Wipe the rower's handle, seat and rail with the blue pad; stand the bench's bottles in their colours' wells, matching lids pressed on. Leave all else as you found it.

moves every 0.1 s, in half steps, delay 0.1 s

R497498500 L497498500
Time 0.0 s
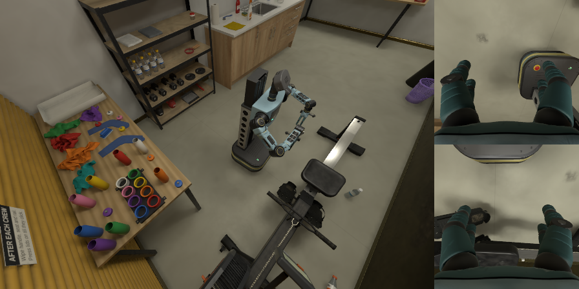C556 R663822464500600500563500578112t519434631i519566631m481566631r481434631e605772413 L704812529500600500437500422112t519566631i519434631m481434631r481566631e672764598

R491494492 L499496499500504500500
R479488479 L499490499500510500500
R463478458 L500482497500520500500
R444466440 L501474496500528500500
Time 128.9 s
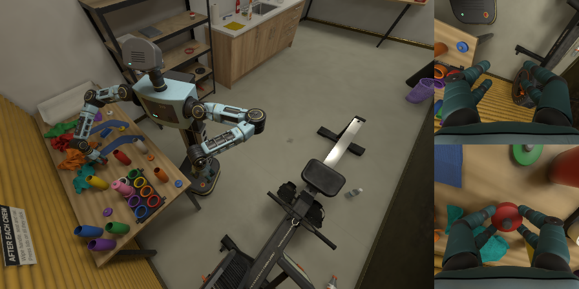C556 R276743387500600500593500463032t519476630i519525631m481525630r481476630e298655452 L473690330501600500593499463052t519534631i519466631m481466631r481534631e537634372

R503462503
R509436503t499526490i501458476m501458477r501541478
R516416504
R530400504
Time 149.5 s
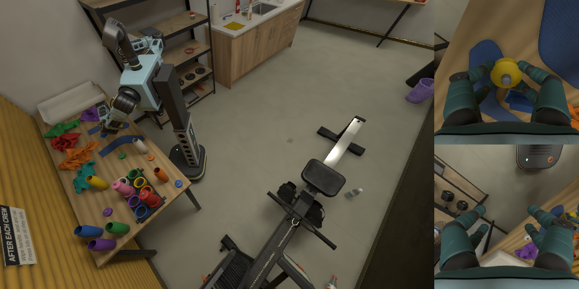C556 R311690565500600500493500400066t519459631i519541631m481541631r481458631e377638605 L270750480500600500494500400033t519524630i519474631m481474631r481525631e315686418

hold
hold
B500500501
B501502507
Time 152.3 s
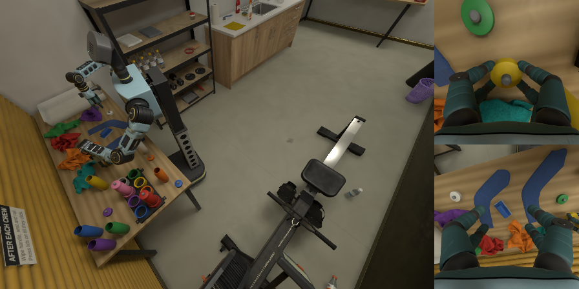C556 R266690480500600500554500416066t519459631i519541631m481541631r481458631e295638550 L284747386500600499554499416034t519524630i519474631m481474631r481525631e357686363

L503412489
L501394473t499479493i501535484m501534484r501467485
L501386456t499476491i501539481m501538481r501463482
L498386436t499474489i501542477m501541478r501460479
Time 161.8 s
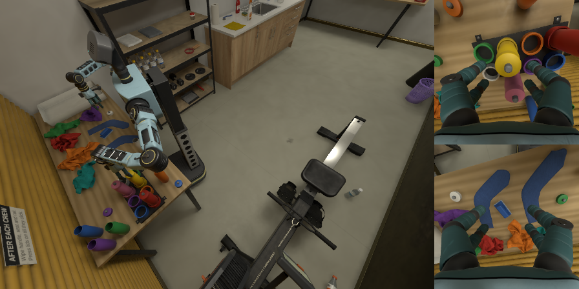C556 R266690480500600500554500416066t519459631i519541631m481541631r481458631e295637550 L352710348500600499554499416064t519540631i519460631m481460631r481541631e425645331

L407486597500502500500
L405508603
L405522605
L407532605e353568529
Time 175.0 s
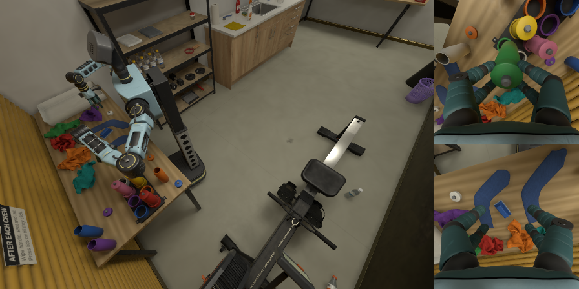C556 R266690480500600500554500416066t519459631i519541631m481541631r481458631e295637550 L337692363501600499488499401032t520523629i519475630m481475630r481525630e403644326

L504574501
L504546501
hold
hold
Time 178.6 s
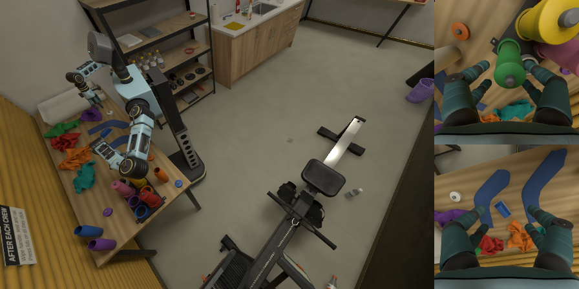C556 R266690480500600500554500416066t519459631i519541631m481541631r481458631e295638550 L336718366500600499488500401054t519535631i519465631m481465631r481535631e400654327

R468542541 L504438496500476500500
R457558555 L510422490500468500500
R445570570 L518412481500462500500
R440580578 L527412470500458500500
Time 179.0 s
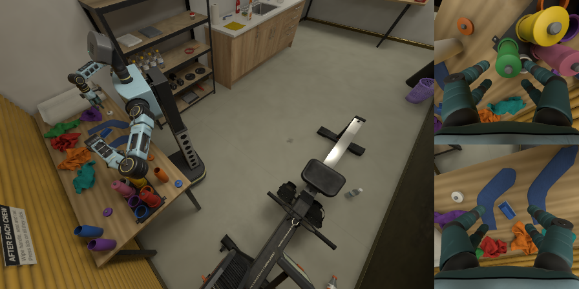C556 R260697486501600500554500416066t519459631i519541631m481541631r481458631e298637552 L336708365500600500501500400054t519535631i519465631m481465631r481535631e402651326

R434584584 L536418454500454500500
R433588585 L546430439500452500500
R433588585 L559446423500452500500
R431588584 L567460415500454500500
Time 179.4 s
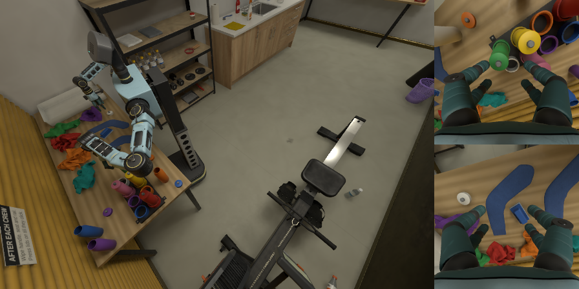C556 R250711499501600500554499416066t519459631i519541631m481541631r481458631e300636553 L342696358500600500526500403054t519535631i519465631m481465631r481535631e410646327

R433588585 L569470413500456500500
R431588584 L563478419500462500500
R431588584 L552484433499470499500
R431590584 L538488450499478499500
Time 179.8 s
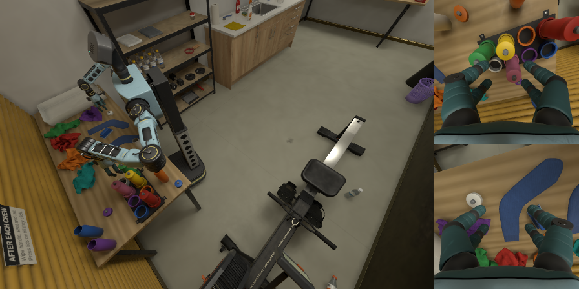C556 R239725512501600500554499416066t519459631i519541631m481541631r481458631e297638551 L352691344499600500547500412054t519535631i519465631m481465631r481535631e426641332

R431590584 L524492470499486499500
R434590581
R441586574
R450578563
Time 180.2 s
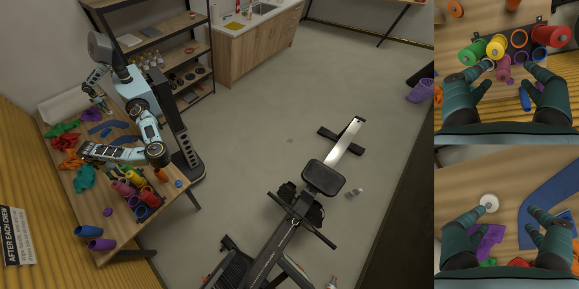C556 R228739525501600500554499416066t519459631i519541631m481541631r481458631e291645547 L355690339500600500554500416054t519535631i519465631m481465631r481535631e432639334

R464564546
R476550530
R487530516
hold
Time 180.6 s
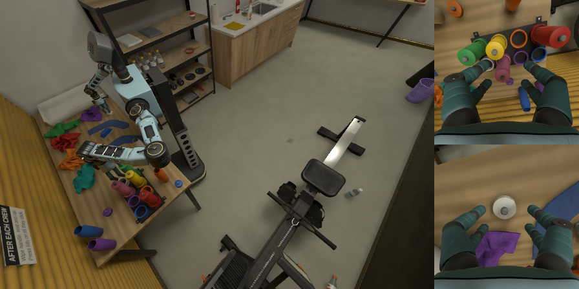C556 R222749532501600500554499416066t519459631i519541631m481541631r481458631e286652541 L355690339500600499554499416054t519535631i519465631m481465631r481535631e432639335

hold
hold
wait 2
R503502500t500502500i500498500m500499500r500501500
R503512500t500505500i500494500m500495500r500505500
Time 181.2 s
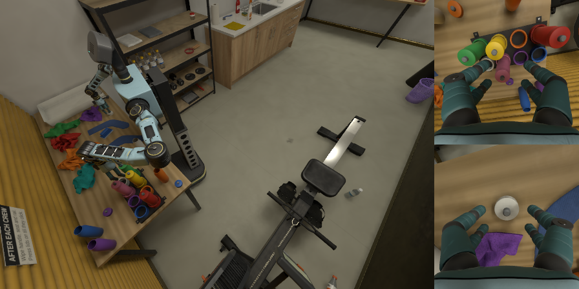C556 R221750533500600500554500416066t519459631i519541631m481541631r481458631e285654540 L355690339500600499554499416054t519535631i519465631m481465631r481535631e432639334

R503524500t500505500
R501538499t500505500i500495500m500495500r500505500
R501546499t500505500i500495500m500495500r500505500e488524475
R501544499t500505500i500495500m500495500r500505500e488524475
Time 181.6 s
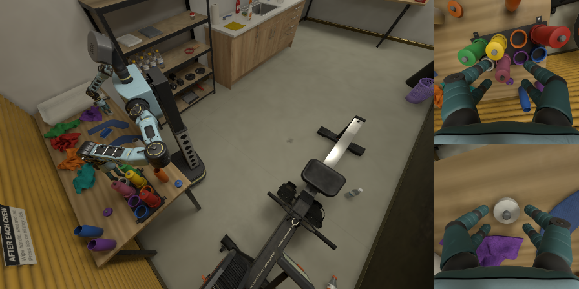C556 R221755533500600500554500416055t519465631i519536631m481537631r481463631e284656539 L355690339500600499554499416054t519535631i519465631m481465631r481535631e432639334

R503538500t500505500i500495500m500495500r500505500e489520477
R503524500t500505500i500495500m500495500r500505500
Rt500505500i500495500m500495500r500505500
Rt500505500i500495500m500495500r500505500 L503500500
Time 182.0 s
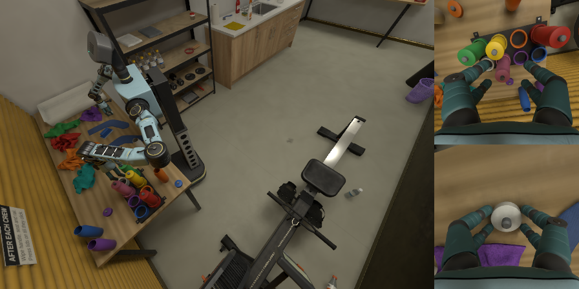C556 R221761532500600500554500416043t519471631i519530631m481531631r481469631e282659535 L355690339500600499554499416054t519535631i519465631m481465631r481535631e432639334

Rt500505500i500495500m500494500r500505500
Rt500499500i500501500m500498500r500505500
Rt500501500i500499500r500501500
Rt500512496i500482495m500481494r500517495
Rt500522493i500468488m500468487r500530488
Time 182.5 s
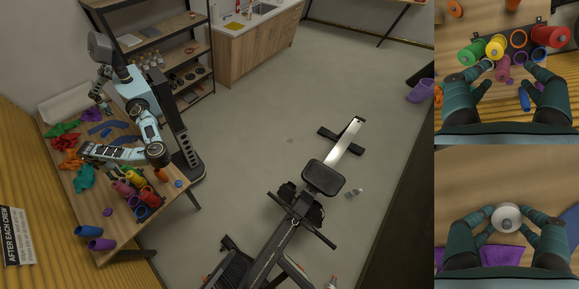C556 R221761532500600500554500416041t519472631i519529631m481529632r481472631e282659535 L355690339500600499554499416054t519535631i519465631m481465631r481535631e432639334

Rt500522492i500466486m500466485r500533486
Ri500468487m500467486r500531487
hold
R501500501r500531487
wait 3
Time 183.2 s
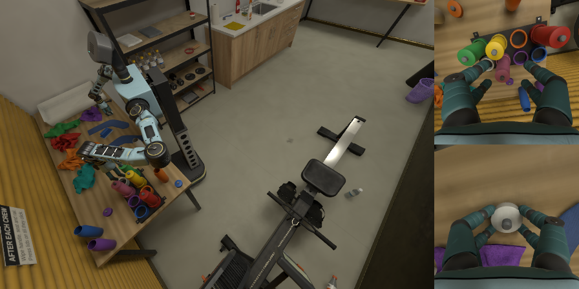C556 R221761532500600500554500416034t520475630i519526631m481526631r481474630e282660535 L355690339500600500554499416054t519535631i519465631m481465631r481535631e432639334

R501482501
R501464501
R501440501
R501426499
R501428499
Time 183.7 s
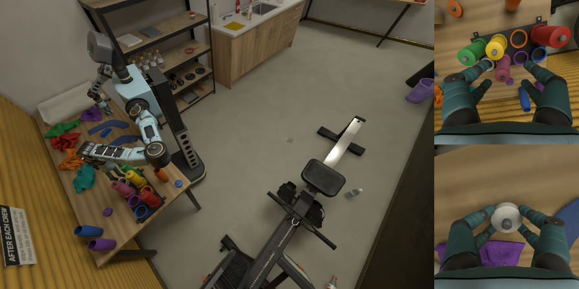C556 R221758533500600500554500416034t520475630i519526631m481526631r481474630e283657537 L355690339500600499554499416054t519535631i519465631m481465631r481535631e432639334

R501438499t499523492i500464484m500464484r500535484
R503460500t499526489i500461480m500460480r500539480
Rt499527488i500459478m500458478r500541478
hold
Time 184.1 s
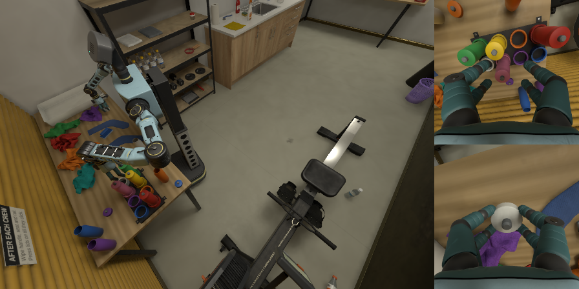C556 R221747533500600500554500416034t520476630i519525631m481526631r481474630e286651541 L355690339500600499554499416054t519535631i519465631m481465631r481535631e432639334

Rt499526489
hold
hold
B500500503
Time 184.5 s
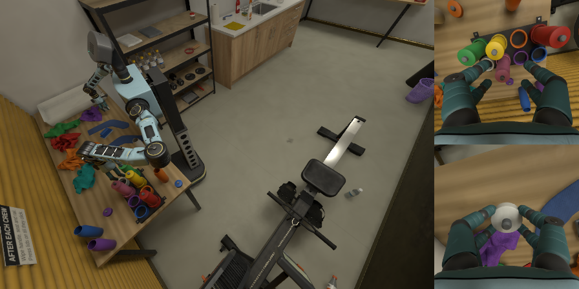C556 R221746533500600500554500416032t520477629i519525630m481526631r481475630e286651542 L355690339500600499554499416054t519535631i519465631m481465631r481535631e432639334

B498498512
B496496525
B495493538
B493492549
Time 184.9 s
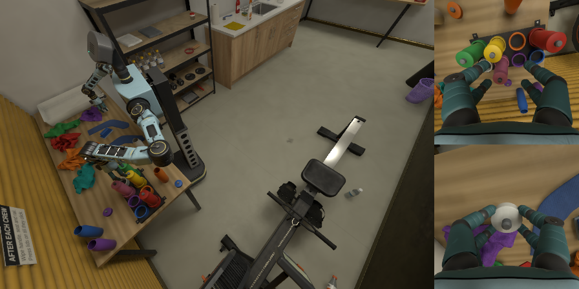C556 R218746528500600500557500418032t520477629i519525630m481526631r481475630e283651539 L360690339500600500557499418054t519535631i519465631m481465631r481535631e436639338

B492490559
B491489566
B490488572
B490487575
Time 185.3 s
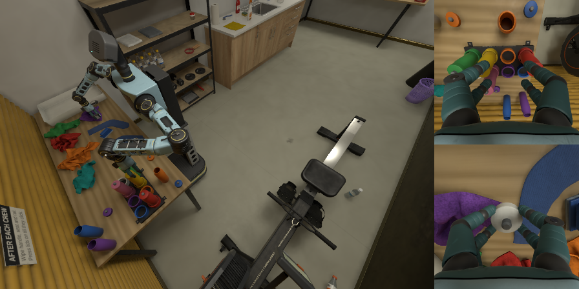C556 R210746508500600500568500427032t520477629i519525630m481526631r481475630e270651527 L377690342500600500568499427054t519535631i519465631m481465631r481535631e456639354

B490487575
B490488573
B490489569
B492489562
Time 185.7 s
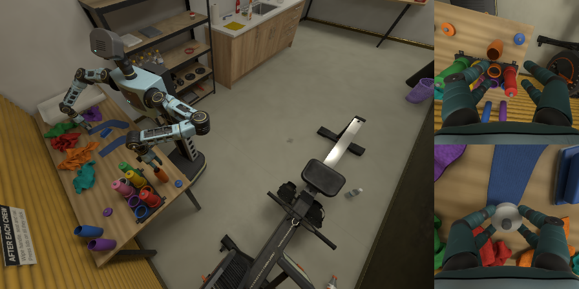C556 R202746475500600500583500444032t520477629i519525630m481526631r481475630e257651507 L402690351500600500583500444054t519535631i519465631m481465631r481535631e476639381

B493491553
B494493543
B495495531
B498497518
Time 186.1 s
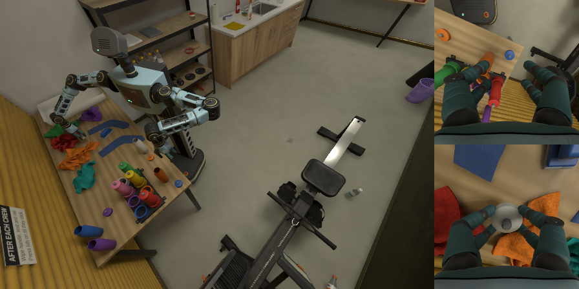C556 R202746447500600500592500461032t520477629i519525630m481526631r481475630e250651491 L422690363500600500592499461054t519535631i519465631m481465631r481535631e487639402

hold
hold
Rt498525490i501460478m501458478r501541478
Ri501460478m501458478r501541478
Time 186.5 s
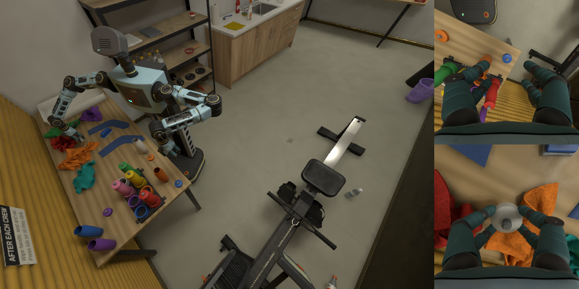C556 R202746442500600500593500464032t520477629i519525630m481526631r481475630e249651487 L425690366500600500593499464054t519535631i519465631m481465631r481535631e489639407

Ri501460478m501458478r501541478
Ri501460478m501458478r501541478
Ri501460478m501458478r501541478
Ri501460478m501458478r501541478
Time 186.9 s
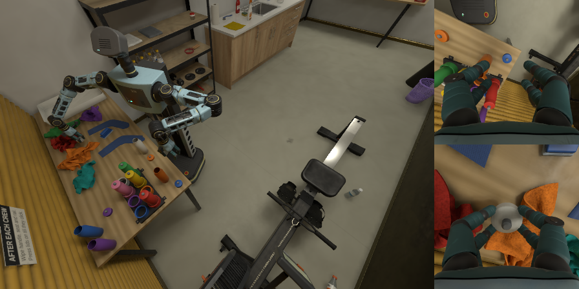C556 R202746442500600500593500464032t519477629i519525630m481526631r481475630e249651488 L425690366500600500593499464054t519535631i519465631m481465631r481535631e489639407

Ri501460478m501459478r501541478
Ri501460478m501459478r501541478
Ri501460478m502458478r501541478
Ri502460478m502458478r502541478
Ri502460478m502458478r502541478
R503498500i502460478m502459478r502541478
R516494496i502460478m502459478r502541478
R534488488i502460478m502458478r502541478
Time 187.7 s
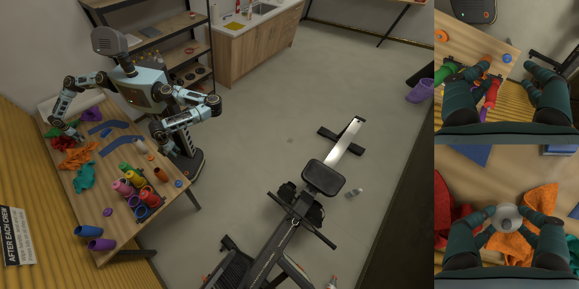C556 R202746442500600500593500464032t519477629i519525630m481526631r481475630e249651488 L425690366500600500593499464054t519535631i519465631m481465631r481535631e489639407

R561480478i502460478m502458478r502541478
R585472468t499525491i502460478m502458478r502541478
R609464458i502460478m502459478r502541478
R621460454t499526490i502458476m502457476r502543476
